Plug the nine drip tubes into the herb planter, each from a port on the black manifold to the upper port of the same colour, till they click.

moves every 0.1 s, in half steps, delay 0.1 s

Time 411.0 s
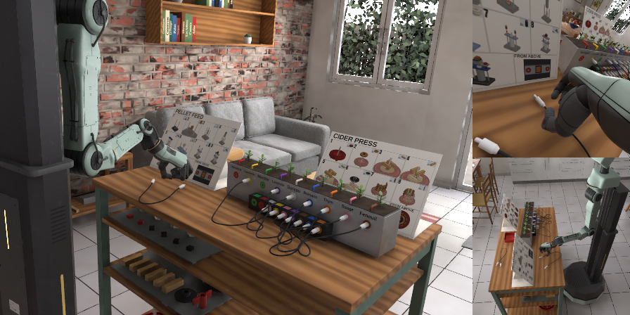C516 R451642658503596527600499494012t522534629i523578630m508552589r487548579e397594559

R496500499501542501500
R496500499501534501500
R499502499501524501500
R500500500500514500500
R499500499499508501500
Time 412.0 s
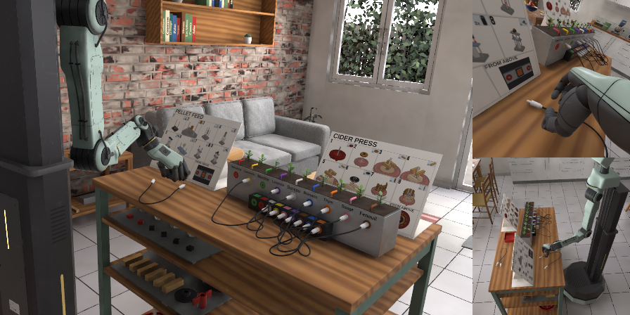C516 R452643659512596527591500458012t522534629i523578630m508552589r487548579e399593569

R519534529500508500500
R515536522500506500500
R507536510
R501528501
R500518500
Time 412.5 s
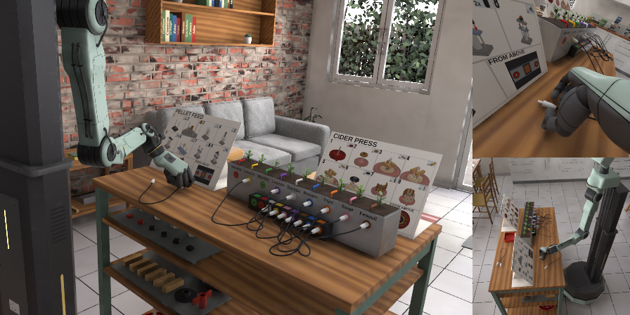C516 R456653665513596526589500454012t522534629i523578630m508552589r487548579e401593576

R500510500
hold
hold
Rt500503500i500497500
Rt500504500i500495500
hold
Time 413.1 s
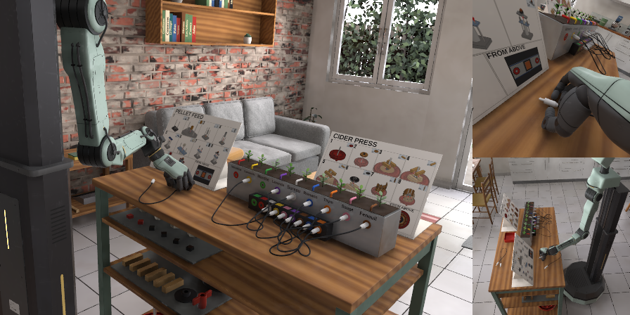C516 R455654665513595527589500454010t522536628i523577630m508552589r487548579e401593576

Ri501495500
Ri501495500
Rt500502500i501495500
Rt500502501i500495500
Rt500503501i500495500
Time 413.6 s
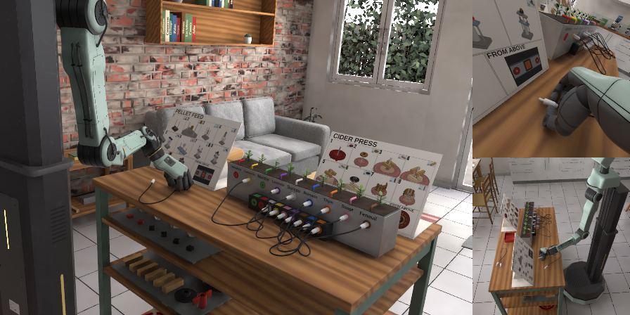C516 R455655665513595526589500454003t522539628i525569631m508552589r487548579e401593576

Rt500502499i500497498
Rt501509495i502491494m500500497r500500497
Rt502516492i503485490m500500496r500500496
Rt502517491i503485490
Rt502516493i502485492m500500496r500500497
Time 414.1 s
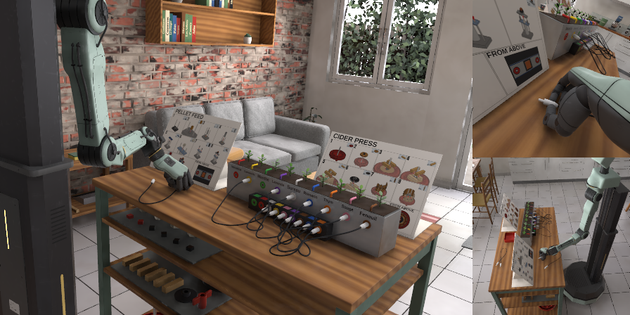C516 R456655665513596526589500454000t522541627i527566629m508552585r487548576e401593576

Rt502518492i501484491m500500496r500500497
Rt502517493i501486493m500500496r500500497
Rt503518491i502484491m500500496r500501497
Ri502484490m500500496r500501497
R501494499m500500497r500501497
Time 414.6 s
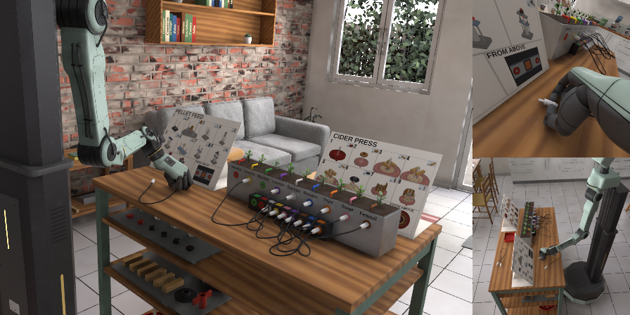C516 R456655665513596526589500454000t522541628i525566630m508553579r487549571e401593576

R501476499m500501497r500501497
R507454498500502500500t503517492i503485491
R518438493499502499500t502512494i501489494m500501498r500501498
R529426487496502499500t502509496i502492496m500501498r500501498
R539418482494504497500t502511495i502491495m500501499r500502499
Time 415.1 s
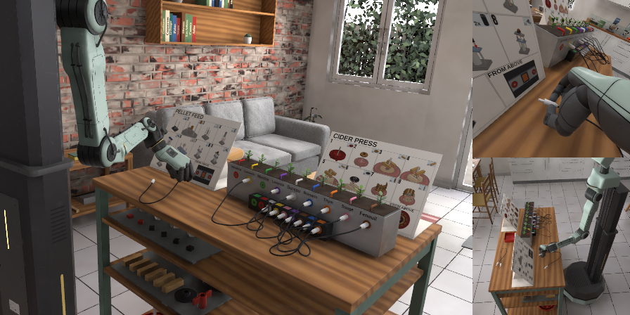C516 R459641663514596525588499453000t522541628i525566630m508554575r487551567e401593576

R546414481493506496500t502513494i502489494
R548416476493506496500t502515493i502487493m500500501
R549422469493506496500t503517491i503485491
R554428461491506495500t503518490i503484490
R557430455491506495500r500499500
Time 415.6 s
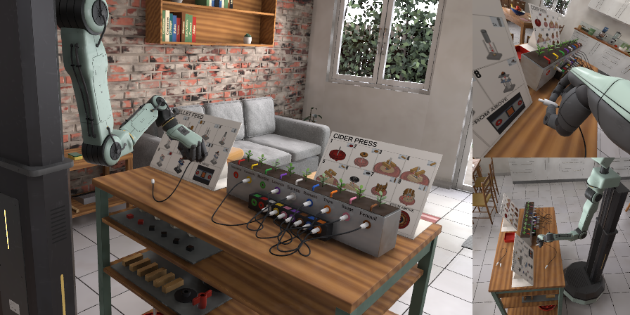C516 R473618655519597518586493449000t522541628i526566630m508554576r487552567e404592580

R557432452490508496500
R556438451490508496500i502484490
R557446446491508495500
R558462436493510493500
R561484428493510493500
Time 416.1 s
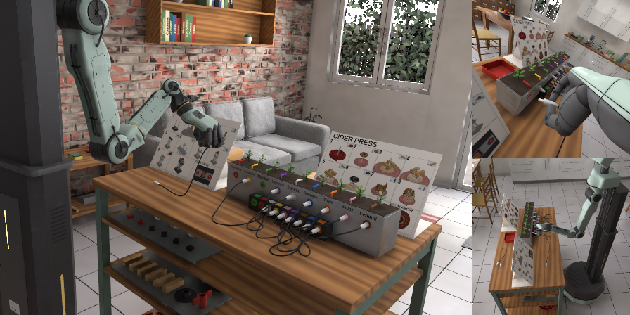C516 R490603639523597509581486444000t522541628i525566630m508554576r487551567e409591582

R561498422491510492500
R559504421491512492500
R556512424493512493500
R556524427494512492500
R554542435497512492500
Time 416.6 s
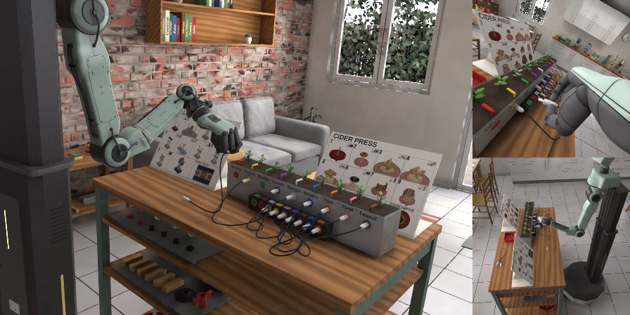C516 R507605618529596501574478437000t522541628i525566630m508554576r487551567e410592576

R548564444501512493500
R543578452504514493500
R543582458505514491500
R537586467507512493500
R531592477506510494500
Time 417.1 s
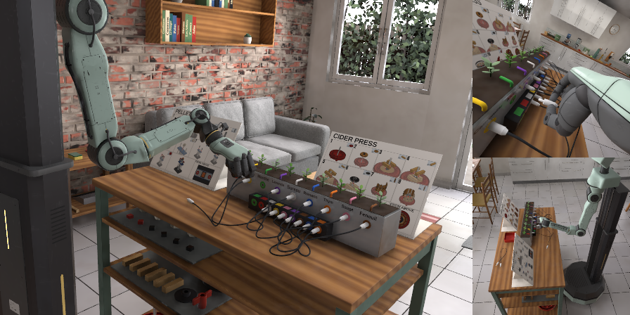C516 R520625605534594500565477427000t522541628i525566630m508554576r487551567e410592572

R521592487
R514584497500502497500
R511568500
R516546498501500499500
R517526497
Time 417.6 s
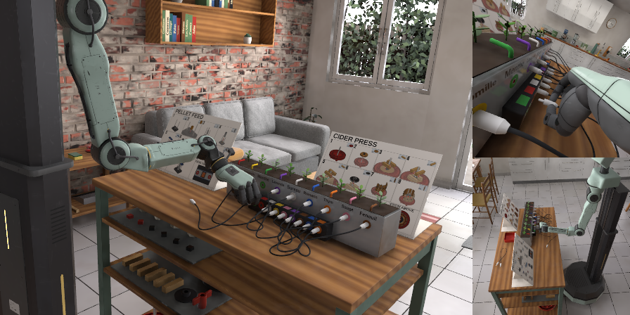C516 R525645603536593500562476425000t522541628i525566630m508554576r487551567e413592573

R514514497
R507506498t504517492i503486492
Rt503513494i502490495m500500499r499501500
Rt502508496i501494497r499501499
R500500500t502508496r500501500
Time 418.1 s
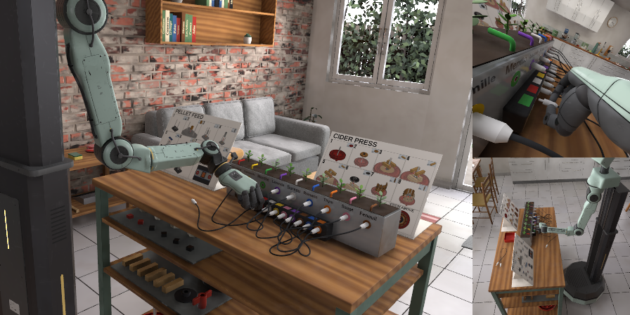C516 R527647602536593500562476425000t522541628i525566630m508554575r486552567e414592573

hold
Rm500500501r500499501
hold
hold
hold
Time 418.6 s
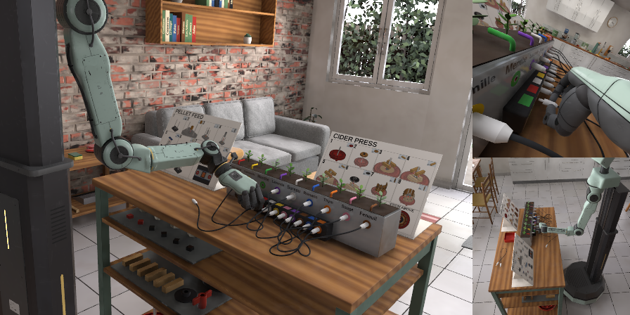C516 R527647602536593500562476425001t523541628i525567630m508554576r486552567e414592574

hold
hold
R501500499503494497500
R504500498507490493500
R504502501506492494500t502509496i502492496
